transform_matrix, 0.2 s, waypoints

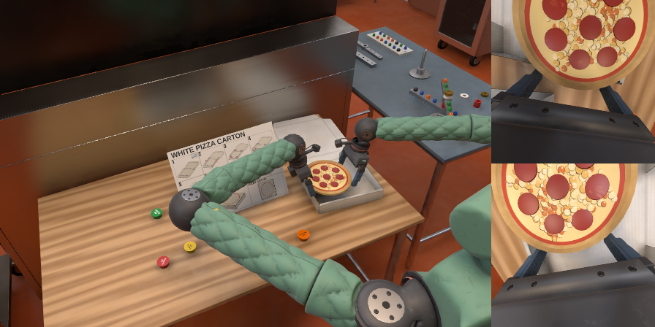R 782 -2 894, -2 27 -96, 100 6 0, 110. L 775 171 894, 2 -27 -96, -100 -7 0, 110. Base. Camera -331 587 2023, 75 -12 -65, -22 -97 -6
right matrix: -0.057 0.998 -0.020 0.782 0.961 0.060 0.270 -0.002 0.271 -0.004 -0.963 0.894; gripper: 0.110
left matrix: 0.064 -0.998 0.019 0.775 -0.959 -0.066 -0.274 0.171 0.275 -0.001 -0.962 0.894; gripper: 0.110
base: 0.000 0.000 0.000

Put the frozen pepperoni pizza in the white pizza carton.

right matrix: -0.047 0.999 -0.016 0.808 0.961 0.050 0.272 -0.038 0.272 -0.003 -0.962 0.895
left matrix: 0.056 -0.998 0.016 0.802 -0.960 -0.058 -0.273 0.130 0.274 0.000 -0.962 0.894
base: 0.000 0.000 -0.001
